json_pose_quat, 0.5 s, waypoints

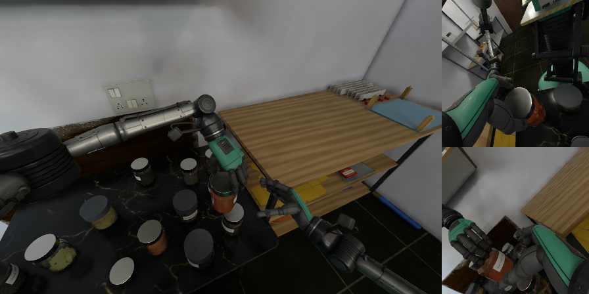R 414 -127 892, 26 96 -11, 97 -26 2, 96, tips 15 -12 123, 21 105 124, 4 106 125, -12 107 122, -28 105 102. L 439 -12 931, -3 3 -100, 70 72 0, 64, tips 18 -10 125, 22 -91 125, 3 -87 125, -12 -80 121, -27 -85 109. Base. Head 0 36. Camera 130 -2 1334, 75 0 -66, 0 -100 0
{"right": {"position": [0.414, -0.127, 0.892], "rotation": [0.401, -0.588, -0.459, -0.532], "gripper": 0.096, "thumb": [0.015, -0.012, 0.123], "index": [0.021, 0.105, 0.124], "middle": [0.004, 0.106, 0.125], "ring": [-0.012, 0.107, 0.122], "little": [-0.028, 0.105, 0.102]}, "left": {"position": [0.439, -0.012, 0.931], "rotation": [0.017, -0.376, -0.926, -0.009], "gripper": 0.064, "thumb": [0.018, -0.010, 0.125], "index": [0.022, -0.091, 0.125], "middle": [0.003, -0.087, 0.125], "ring": [-0.012, -0.080, 0.121], "little": [-0.027, -0.085, 0.109]}, "base": [0.000, 0.000, 0.000], "head": [-0.001, 0.620]}

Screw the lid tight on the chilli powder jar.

{"right": {"position": [0.424, -0.115, 0.909], "rotation": [0.412, -0.587, -0.487, -0.498], "ring": [-0.012, 0.107, 0.121], "little": [-0.028, 0.105, 0.101]}, "left": {"position": [0.429, 0.134, 0.941], "rotation": [0.015, -0.215, -0.976, -0.006], "gripper": 0.049, "thumb": [0.018, -0.049, 0.115], "index": [0.020, -0.065, 0.123], "middle": [0.005, -0.074, 0.123], "ring": [-0.012, -0.081, 0.121]}}
